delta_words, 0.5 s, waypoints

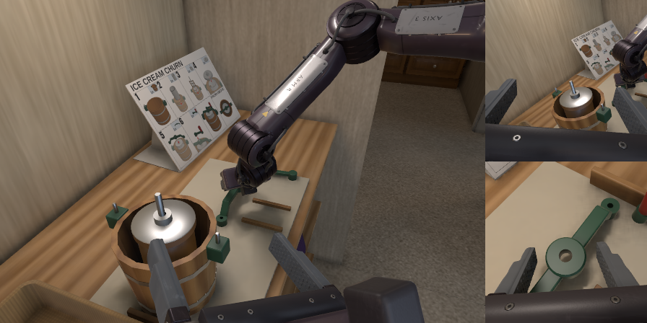R -27 552 715, -23 70 67, 95 0 32, 68. L -21 233 200, -43 7 90, 85 36 38, 110. Camera 615, -1 56 83, 100 2 0

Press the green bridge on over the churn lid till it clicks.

R near 1 tipaway 0 close 40 L right 0 tipaway 0
